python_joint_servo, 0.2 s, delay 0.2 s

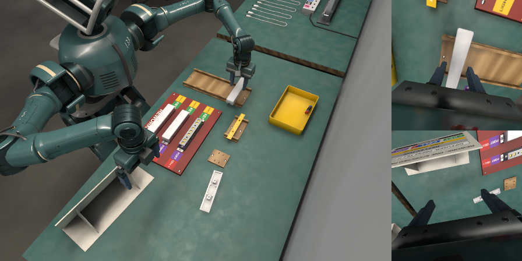R joints 116 51 -96 94 -72 104 -136, 459 -269 995, 0 0 -100, 0 100 0, 110. L joints 105 65 -108 103 -85 84 -49, 445 341 827, 0 0 -100, -100 -9 0, 48. Torso joints 259. Base. Camera 810 -506 1682, -35 50 -79, 83 56 -1
right.servo_j([2.031, 0.893, -1.669, 1.645, -1.260, 1.809, -2.367])
right.gripper.move(0.110)
left.servo_j([1.826, 1.138, -1.891, 1.797, -1.486, 1.464, -0.847])
left.gripper.move(0.048)
torso.move(0.259)
base.move(0.000, 0.000, 0.000)

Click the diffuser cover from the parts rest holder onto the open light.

left.servo_j([1.772, 1.136, -1.906, 1.797, -1.522, 1.406, -0.840])
